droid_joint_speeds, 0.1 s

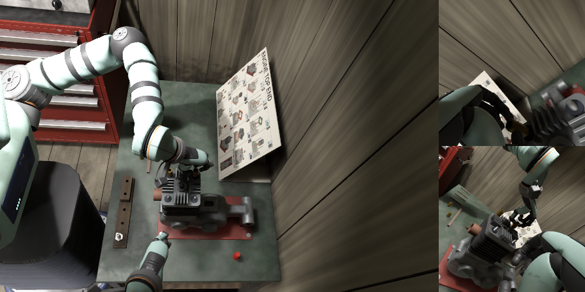R joints 70 80 -28 112 138 -78 5, 475 -185 1081, 7 20 -98, 36 91 21, 14, tips 14 20 91, 14 58 92, 6 36 62. L joints 120 45 -83 100 109 -109 132, 553 38 1047, 4 1 -100, -96 -28 -4, 7, tips 14 -26 90, 15 -55 92, 5 -36 62. Torso joints 180. Base. Camera 512 -331 1797, 12 51 -85, 99 -2 13

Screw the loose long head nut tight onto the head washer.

[0.01, -0.01, -0.01, -0.01, 0.00, -0.01, 0.00, 0.83, 0.000, 0.000, 0.000, 0.000, 0.000, 0.000, 0.000, 0.000, 0.000, 0.73, -0.83, -1.08, -1.16, 1.74, -0.64, 1.81, 0.96, 0.000, 0.000, 0.000, -0.004, 0.021, -0.003, 0.000, 0.000, 0.000, 0.000, 0.000, 0.000, 0.00]
